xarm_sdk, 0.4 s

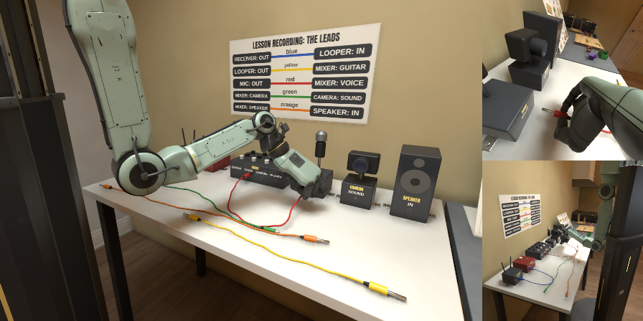R 557 105 41, 24 27 -93, 59 -81 -8, 1, tips 22 41 128, 25 67 131, 8 54 76, -14 51 68. Base. Camera 217 -553 375, 19 94 -30, 98 -20 -1
arm.set_servo_cartesian([556.8, 104.7, 41.3, -175.2, -20.8, 34.3])
arm.set_gripper_position(5)
arm.move_thumb(21.6, 40.6, 128.4)
arm.move_index(25.2, 66.9, 131.0)
arm.move_middle(8.5, 54.1, 76.0)
arm.move_ring(-14.3, 51.3, 67.6)
base.move(0.0, 0.0, 0.0)

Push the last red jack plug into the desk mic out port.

arm.set_servo_cartesian([555.7, 120.0, 21.0, -175.0, -20.6, 37.5])
arm.set_gripper_position(0)
arm.move_thumb(25.6, 53.6, 122.4)
arm.move_index(27.2, 53.8, 123.0)
arm.move_middle(8.5, 54.2, 76.0)
arm.move_ring(-14.3, 51.4, 67.6)
base.move(0.1, 0.0, 0.0)
